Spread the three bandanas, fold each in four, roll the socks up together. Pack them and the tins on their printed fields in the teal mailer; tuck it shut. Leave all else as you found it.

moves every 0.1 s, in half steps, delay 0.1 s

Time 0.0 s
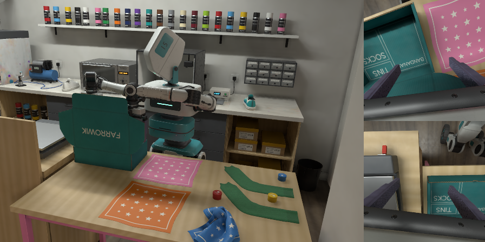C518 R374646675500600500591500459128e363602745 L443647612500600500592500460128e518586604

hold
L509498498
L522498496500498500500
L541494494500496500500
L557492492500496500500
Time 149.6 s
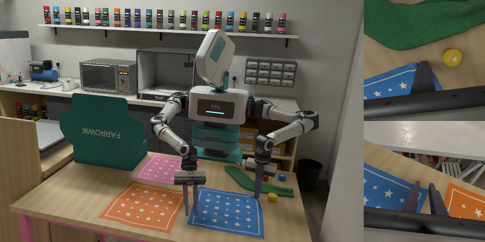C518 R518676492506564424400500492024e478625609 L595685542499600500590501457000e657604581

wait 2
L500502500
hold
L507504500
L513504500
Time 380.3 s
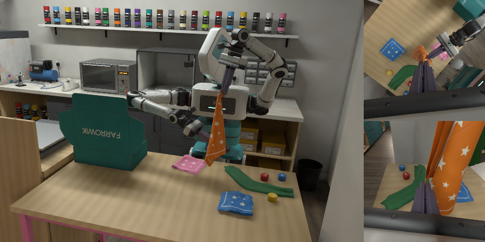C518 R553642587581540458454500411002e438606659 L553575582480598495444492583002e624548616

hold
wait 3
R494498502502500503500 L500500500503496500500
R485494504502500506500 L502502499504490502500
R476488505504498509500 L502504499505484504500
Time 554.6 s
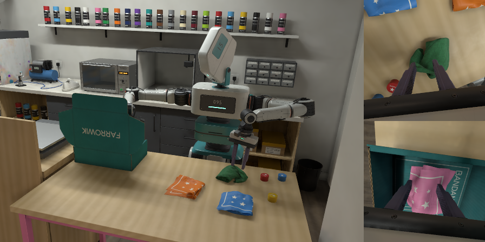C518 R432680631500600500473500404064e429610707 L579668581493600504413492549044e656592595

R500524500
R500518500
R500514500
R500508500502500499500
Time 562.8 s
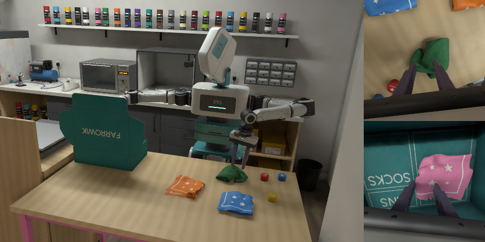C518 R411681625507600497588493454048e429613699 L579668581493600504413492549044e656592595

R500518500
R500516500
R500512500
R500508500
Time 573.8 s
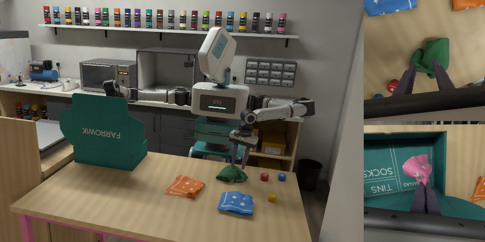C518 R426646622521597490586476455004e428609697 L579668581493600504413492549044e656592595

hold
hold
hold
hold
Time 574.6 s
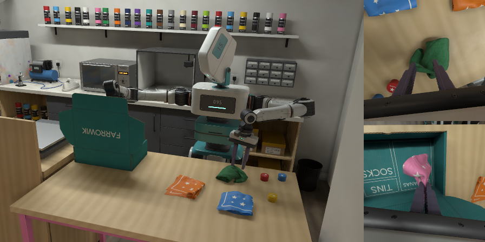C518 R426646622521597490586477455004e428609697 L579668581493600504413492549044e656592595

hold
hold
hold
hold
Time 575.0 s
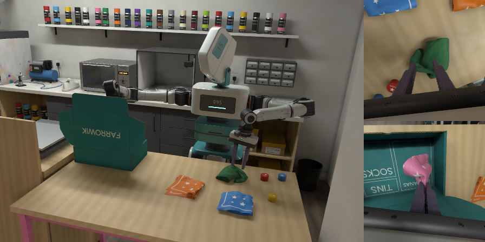C518 R426646622521597490586477455004e428609697 L579668581493600504413492549044e656592595

hold
hold
hold
hold
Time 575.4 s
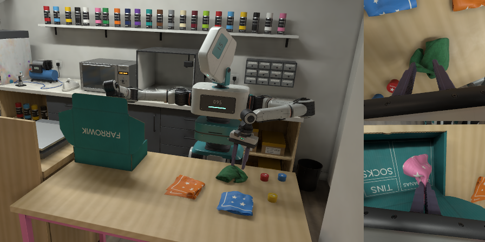C518 R426646622521597490586477455004e428609697 L579668581493600504413492549044e656592595

hold
hold
hold
hold
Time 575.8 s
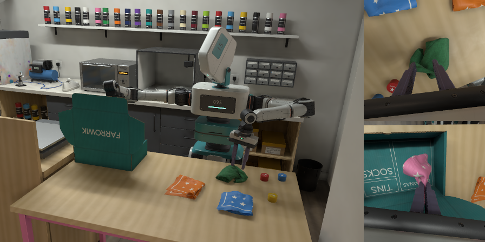C518 R426646622521597490586477455004e428609697 L579668581493600504413492549044e656592595

hold
hold
hold
hold
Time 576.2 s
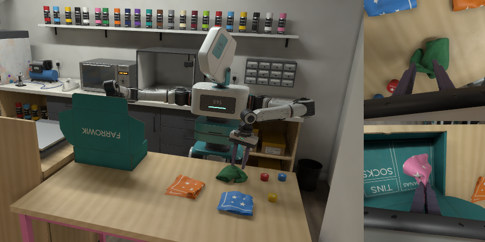C518 R426646622521597490586477455004e428609697 L579668581493600504413492549044e656592595

hold
R503492500499502498500 L501494502500496500500
R507480502500506497500 L502486503500490500503
R514464505503512498500 L502476506501482502500
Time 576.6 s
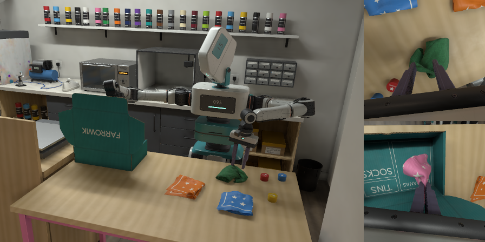C518 R427645622522597489586476454004e428609697 L579667581493600504412492547044e657592595

R518454504503514498500 L502468506504476502504
R524446505502516496500 L503464508504472502500
R525442506504520495500e501480492 L503460508502468503500e505492506
R525440506505520494500e502464496 L504458509502466503500e514480515
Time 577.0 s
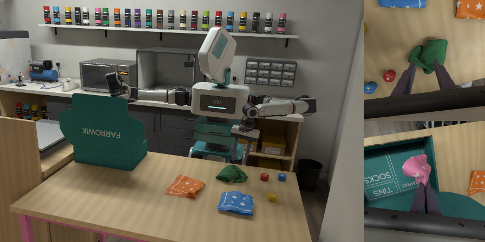C518 R431635623523597488579475444004e428607695 L579659583490599504405490529048e659590597

R528440507505520494500e504456502 L504460509505466504503e513476517
R533446507505522494500e504462502 L503460510506468505500
R541454504505524494500e504468502 L503464510506468505500
R551468501508524494500e504474502 L503468513509468506500
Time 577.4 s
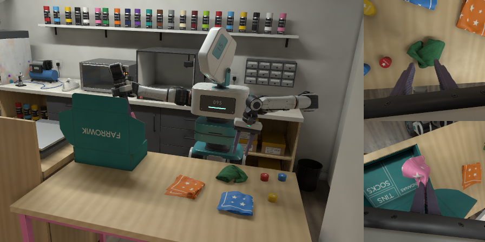C518 R438622625525596488567474431004e429599695 L580650585486599505401486504051e662586600

R558478501508526494500e502486496 L501472514512470509500
R564486499510528493500 L499476516513472510500
R567492499510528493500 L498478517513472510503
R569494498510528493500 L498478517511472511500
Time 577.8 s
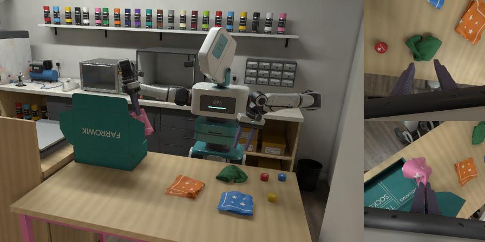C518 R451618624527596489551477417004e430595694 L580644588478597509404480479051e666585603

R569494498508528491500 L499478516511472511500
R572494498510528493500 L499478516514470512500
R572494498511530491500 L498476517514470512500
R572494498511530491500 L498476517514472512500
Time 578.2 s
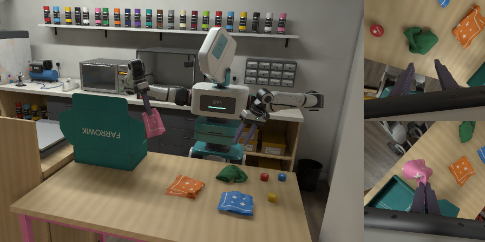C518 R467617624529595490530481407004e430594692 L580639592467594512414475456054e672587607

R569494498510528493500e504484489 L498478517514472512500
R569494495508526494500 L497480515516472511500
R569494495507524492500 L497480515516474511500
R571498494507522492500 L494482515519476511500
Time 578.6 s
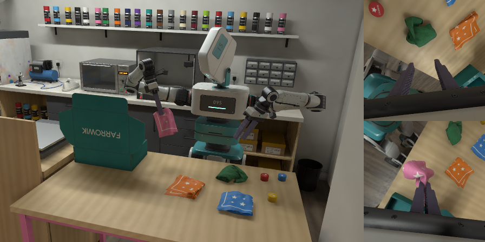C518 R482615623532594490509487401004e431590688 L579634595456589514428474436054e677589612

R571498494508520494500 L492484516521474511500
R571498491506518495500 L492486516521476511500
R570500489505516496500e514474472 L492486516521478511500
R568500491505516496500 L492486516521478511500
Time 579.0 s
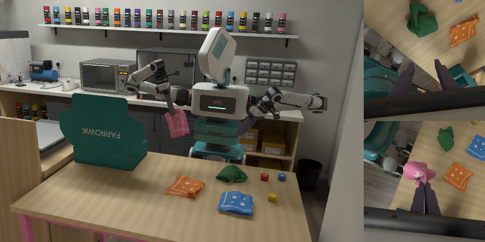C518 R498615621534594490494492400004e433586682 L578631599446582518443480420054e681592616

R567500492505516496500 L492486516521476511500
R568498491505516494500 L491484514521476511500
R568498491505514494500 L491484514521478511500
R561500491505514496500 L493486513520480510500
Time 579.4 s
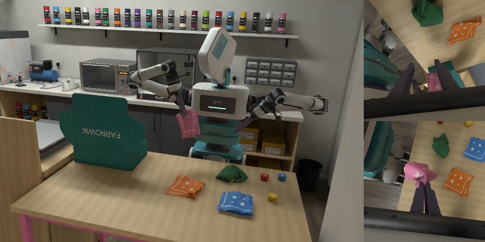C518 R513615619535593490482496402004e437581674 L576628602436574520460490409054e685595619

R552500493503512498500e522474476 L493490510517482509500
R539500495503508498500 L494492509513486507500
R528500497500506497500 L496494505508492504500
R513500497500504497500 L497496502504496502500
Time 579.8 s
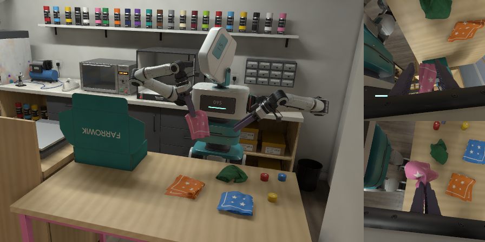C518 R524615618536593490474500403004e442576668 L575625605429568520472499404054e688598623

hold
hold
hold
hold
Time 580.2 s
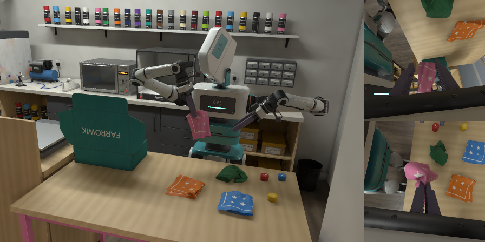C518 R525615618537593490473500404004e442575667 L574625605428567520473500404054e688598624

hold
hold
hold
hold
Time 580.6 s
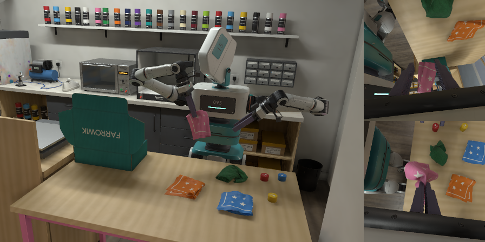C518 R525615618537592490473500404004e442575667 L574625605428567520473500404054e688598624

hold
hold
R500500497500504500500 L498500501497504500500
R500500497500506500500 L497500500493508500500
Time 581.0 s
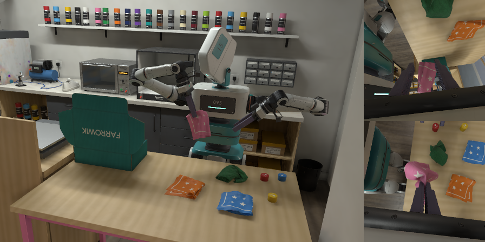C518 R525615618537592490473500404004e442575667 L574625605429567520473500404054e688598624

R500502497500508500500 L494498499487514503500
R500502497500512500500 L493496498481518502500
R499502496500516500500 L492496499478520501500
R499502496500516500500 L490498497475522504500
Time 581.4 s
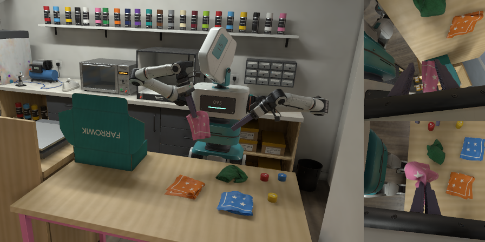C518 R525615617536593487465500406004e442575668 L573624604430569520462489408054e687597622

R499504496500516500500 L490496497475524504500e490486490
R499504496500518500500 L490496497475524504500
R499504496500518500500 L490496497475524504500
R499502496500516500500 L490496497474526502500
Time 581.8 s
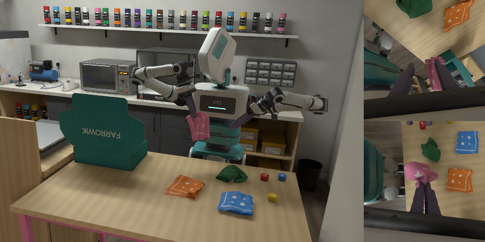C518 R524616616534593482454500411004e442574669 L571624604432570520447471420054e685594619

R499502496498516501500 L490496497474526502500
R499504496498518501500 L489496499475524504500
R499504496500518500500 L490496497475524504500
R499502496500518500500 L490496497475524504500
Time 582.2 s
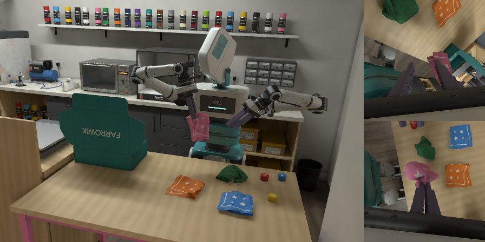C518 R524617615530593478442499418004e443573670 L569623604434573519434456439054e682593616

R499502496500516500500 L490496497475524504500
R499504496500516500500e505488506 L490496497475524504500
R499504496500518500500 L490496497474524502500
R498502497500518500500 L490496497474524502500
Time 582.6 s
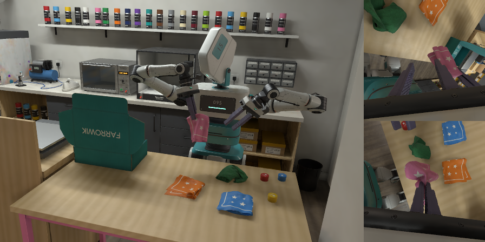C518 R524618614527593474432499427004e443571671 L566622603435574517426444463054e680592614

R498504497500516500500 L489496499475524504500
R498504494500516500500 L489496499475524504500
R498504494500518500500 L490496497475524504500
R499502496500518500500 L490496497475524504500
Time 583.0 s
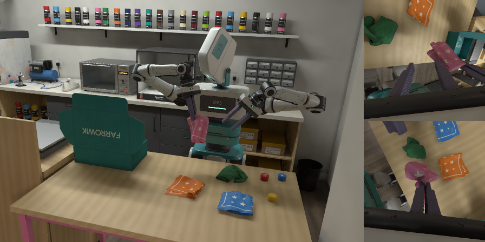C518 R524619613524593471423500436004e444569672 L564621602436576514423437489054e677590612

R499502496500518500500 L489496499475524504500e491490494
R499504496500518500500 L488496497475524504500
R499504496500516500500 L488496497474524505500
R499504496500516500500 L486496498475524507500
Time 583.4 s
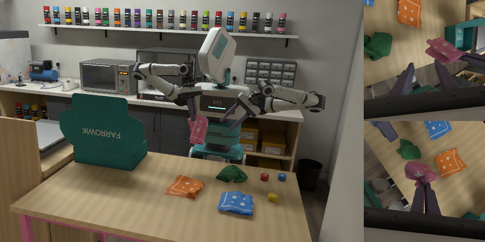C518 R523619612519593468415500447004e446567671 L562620602436576512425435515054e675589610

R499502496500518500500 L486498498475524507500
R498502494500518500500 L485498497475524507500
R498504494500518500500 L483498498475524507500
R498504494500518500500 L483498498476524508500
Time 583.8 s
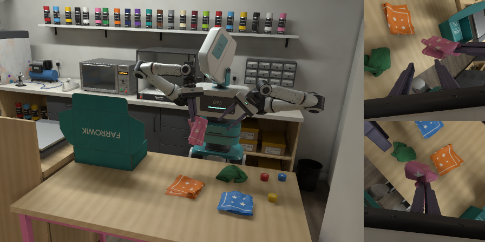C518 R523620611515593466409500459004e447565671 L558620601435575509434438542054e674589608

R499504496500518500500 L484498499476522508500
R499502496500516500500 L486498498473522508500
R499502496498516501500e511484501 L484496499473524508500
R498504494498518501500 L484496499475524507500
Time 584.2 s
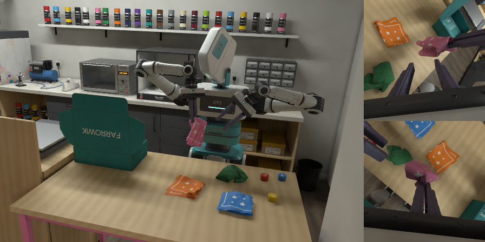C518 R523621610511593464404500471004e450562670 L555619601431573506447444564054e673590607

R498504494500518500500 L484498499476524508500
R499504496500518500500 L483498498474524509500
R498504497500518500500 L483498498475522507500
R498502497500518500500 L484496499475522507500
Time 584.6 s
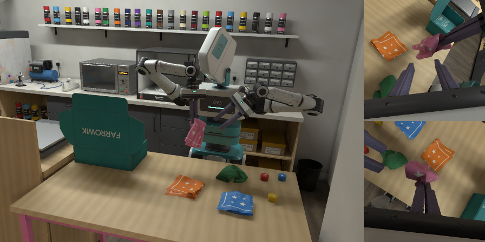C518 R523622609505593463401499485004e453559670 L551619601428570505464456582054e672592606

R498502494499518498500 L484496499476524508500e498502497
R500504493500518500500 L484498499476524508500
R499504496500516500500 L484498499475522507500
R498504497500516500500 L486498501475522507500
